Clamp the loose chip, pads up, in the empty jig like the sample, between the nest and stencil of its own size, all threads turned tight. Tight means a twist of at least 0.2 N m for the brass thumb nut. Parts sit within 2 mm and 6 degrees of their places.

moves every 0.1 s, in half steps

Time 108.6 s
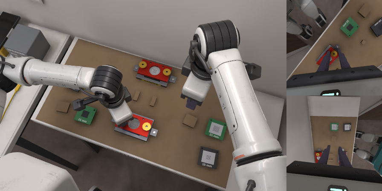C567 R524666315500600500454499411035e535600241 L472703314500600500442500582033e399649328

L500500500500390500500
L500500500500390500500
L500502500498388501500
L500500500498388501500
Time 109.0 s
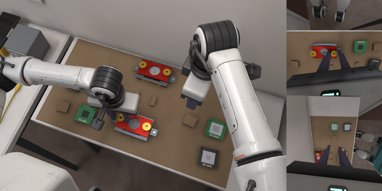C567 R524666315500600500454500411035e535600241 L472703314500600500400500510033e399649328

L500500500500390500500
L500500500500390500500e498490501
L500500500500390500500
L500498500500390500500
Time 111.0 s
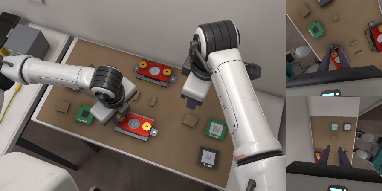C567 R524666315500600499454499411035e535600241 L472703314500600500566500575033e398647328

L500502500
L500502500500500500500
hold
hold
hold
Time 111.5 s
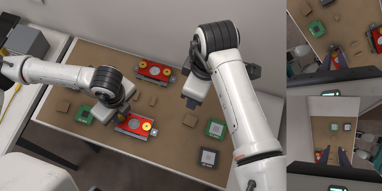C567 R524666315500600500454500411035e535600241 L472703314500600500563500577024e398647328

L500502500500548500500
L500502500500594500500
L500502500500608500500
L500502500500610500500e501498502
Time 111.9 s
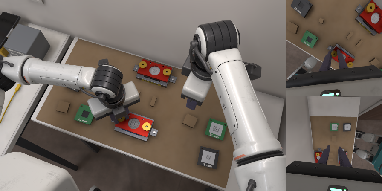C567 R524666315500600500454500411035e535600241 L472703314500600500595500531024e399647328

L500502500500610500500
L499502498500608500500
L497502499500608500500
L497500499500610500500
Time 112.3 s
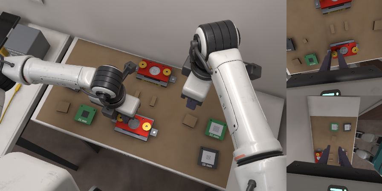C567 R524666315500600500454499411035e535600241 L472703314500600500587500450024e399647328

L497500499500610500500
L497500499500610500500
L496500500500610500500
L496500501500610500500
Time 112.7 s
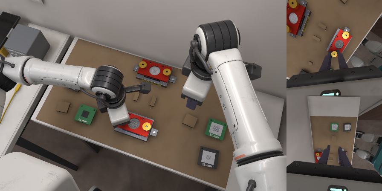C567 R524666315500600500454499411035e535600241 L472703314501600500530500405024e399648328

L496500501501610502500e498496501
L496500501501608502500
L496500501501608502500
L497500503502610499500
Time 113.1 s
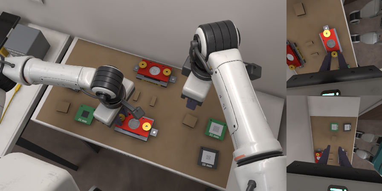C567 R524666315500600500454499411035e535600241 L472703314500600500440500420024e399648328

L497500503502610499500
L497500503502608499500
L497500503503608501500
L498500505502610499500
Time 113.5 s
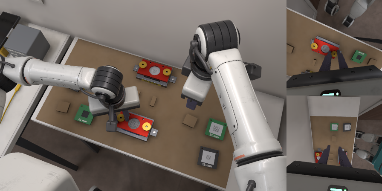C567 R524665315500600500454500411035e535600241 L472704314500600499402500481024e399649328

L498500505502610499500
L499500503501606502500
L497500499501580502500
L498500501500550500500
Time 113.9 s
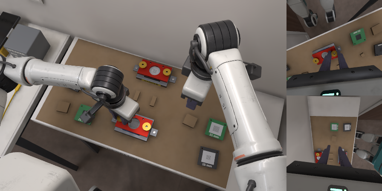C567 R524666315500600500454500411035e535600241 L472704314500600500420500561024e399649328

L499500503500530500500
L499500503500518500500
L498500501502508499500
L498500501502504499500
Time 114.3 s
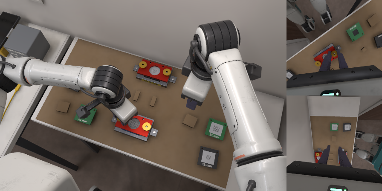C567 R524666315500600500454499411035e535600241 L472704314500600500430501571025e399649328

hold
hold
L498500501501528502500e498494501
L498500501501554502500
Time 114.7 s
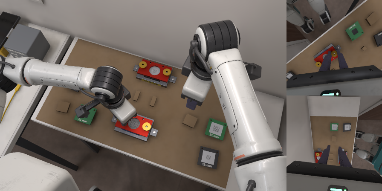C567 R524665315500600500454500411035e535600241 L472704314501600500437500578025e399649328

L499500503500562500500
L499500503500564500500
L499500503500564500500
L499500503502558499500
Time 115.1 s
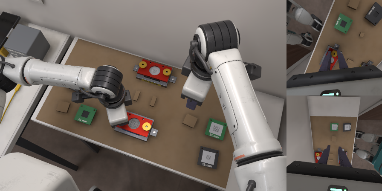C567 R524666315500600500454500411035e535600241 L472704314500600499480501598025e399649328

L499500503502538499500
L501500502500514500510
hold
hold
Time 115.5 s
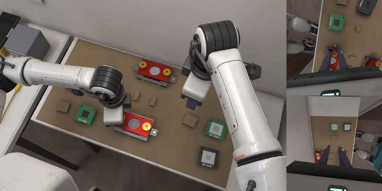C567 R524665315500600500454500411035e535600241 L472704314500600499497501600026e399649328

hold
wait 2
L500494500
L500484500
L498470501498494501500
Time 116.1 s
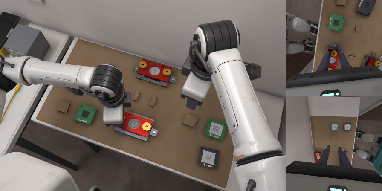C567 R524666315500600500454499411035e535600241 L472702314501600500497500600035e399648328

L496460500494486502540
L492462501488476502540
L490468502484464502540
L485476501480454503540
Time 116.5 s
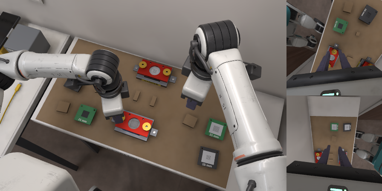C567 R524666315500600500454500411035e535600241 L470694315500600491478508597045e398645328

L485482501478450504535
L486482503478450504500
L488482502478450504500
L488482502478450504500e469498497
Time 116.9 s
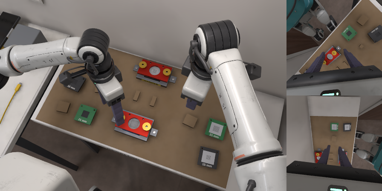C567 R524666315500600500454500411035e535600241 L467690315504597475443522579080e393646328

L488482502477450502500e469498497
L488482502477450502500e462502495
L489484504476450505500e461504493
L491484505476450505500
